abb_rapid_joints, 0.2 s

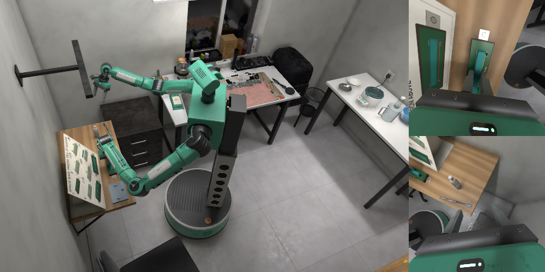R joints 58 20 -21 62 -125 95 -48, 797 -248 1012, 24 44 -87, 89 -46 1, 70. L joints 52 29 -61 87 57 -95 -14, 623 161 846, -1 -1 -100, -88 -47 1, 16. Torso joints 683. Base. Camera 94 1255 2459, -3 -66 -75, -99 -8 11
T_ROB_R: MoveAbsJ [58.1,20.0,-20.8,62.3,-125.3,94.6,-48.3], vmax, fine, tool0;
T_ROB_R: g_MoveTo 69.7;
T_ROB_L: MoveAbsJ [52.3,28.6,-60.8,86.8,57.4,-95.4,-13.7], vmax, fine, tool0;
T_ROB_L: g_MoveTo 15.7;
Set_torso [683.0];
Set_base [0.0,0.0,0.0];

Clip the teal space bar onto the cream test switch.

T_ROB_R: MoveAbsJ [58.1,20.0,-20.9,62.2,-125.3,94.6,-48.3], vmax, fine, tool0;
T_ROB_L: MoveAbsJ [52.1,28.4,-61.1,86.2,57.1,-95.0,-13.9], vmax, fine, tool0;
T_ROB_L: g_MoveTo 0.0;
Set_base [0.1,0.0,0.0];
